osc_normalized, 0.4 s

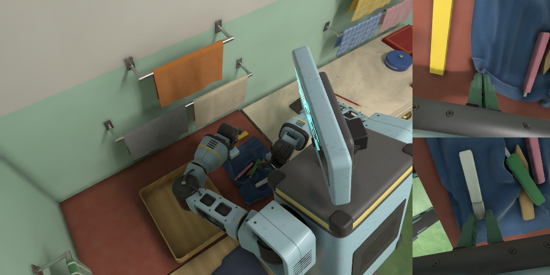R 280 -55 42, 0 0 -100, 100 -10 0, 16. L 477 51 32, -1 0 -100, -100 5 1, 2. Base. Camera -16 511 1220, 45 -32 -83, -61 -79 -3

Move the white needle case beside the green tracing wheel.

[-0.006, 0.002, -0.066, 0.000, 0.000, 0.000, 0.84, 0.000, 0.000, 0.000, 0.000, 0.000, 0.000, 0.95, 0.000, 0.000, 0.000]
